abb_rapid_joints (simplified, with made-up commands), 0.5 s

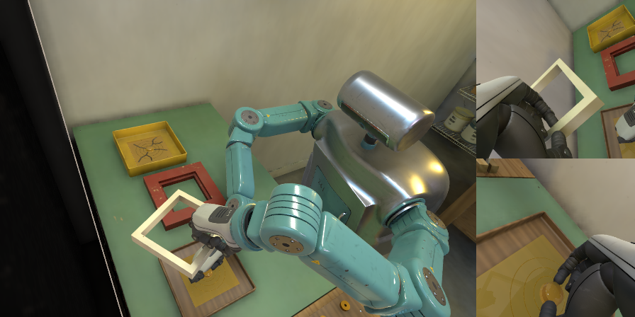R joints 109 -2 -103 75 -118 59 -112, 607 106 5, 1 0 -100, 93 36 1, 15, tips 17 22 106, 18 61 107, 6 44 73. L joints 128 30 -75 57 105 -86 -17, 642 183 303, 0 0 -100, -64 77 0, 0, tips 18 -35 106, 18 -58 109, 6 -35 74. Torso joints 162. Base. Camera 764 431 782, -35 -64 -68, -93 34 16
T_ROB_R: MoveAbsJ [109.5,-1.6,-103.0,75.1,-117.9,59.4,-112.4], v10, fine, tool0;
T_ROB_R: g_MoveTo 15.4;
T_ROB_R: Set_thumb [16.7,21.6,105.9];
T_ROB_R: Set_index [18.4,60.6,106.5];
T_ROB_R: Set_middle [6.3,43.5,73.4];
T_ROB_L: MoveAbsJ [127.9,30.1,-75.2,57.0,104.8,-86.4,-16.7], v10, fine, tool0;
T_ROB_L: g_MoveTo 0.0;
T_ROB_L: Set_thumb [17.7,-35.4,105.9];
T_ROB_L: Set_index [18.2,-57.8,108.6];
T_ROB_L: Set_middle [5.6,-35.0,74.0];
Set_torso [161.8];
Set_base [0.0,0.0,0.0];

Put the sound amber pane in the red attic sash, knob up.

T_ROB_R: MoveAbsJ [110.3,-1.4,-102.5,75.5,-117.2,60.0,-112.7], v20, fine, tool0;
T_ROB_R: g_MoveTo 0.0;
T_ROB_R: Set_thumb [17.8,32.2,103.3];
T_ROB_R: Set_index [20.0,50.6,102.2];
T_ROB_R: Set_middle [6.4,43.6,67.5];
T_ROB_L: MoveAbsJ [127.9,30.1,-75.2,57.1,104.8,-86.4,-16.7], v10, fine, tool0;
T_ROB_L: Set_thumb [19.6,-49.8,97.1];
T_ROB_L: Set_index [22.3,-41.5,97.8];
T_ROB_L: Set_middle [5.6,-34.9,74.1];
